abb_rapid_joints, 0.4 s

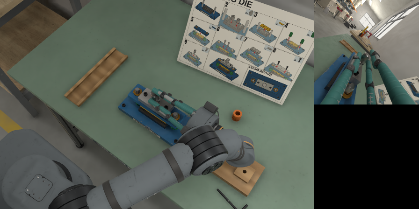R joints 84 -58 77 75 23 127 -109, 470 -46 153, 2 100 0, 0 0 100, 33. Torso joints 783. Camera 111 -365 970, 36 32 -88, 61 -79 -4
MoveAbsJ [83.6,-58.0,77.2,74.6,23.3,126.9,-109.0], vmax, fine, tool0;
g_MoveTo 32.8;
Set_torso [783.2];

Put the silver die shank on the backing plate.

MoveAbsJ [83.6,-57.9,77.3,74.6,23.3,126.8,-109.1], vmax, fine, tool0;
g_MoveTo 47.8;
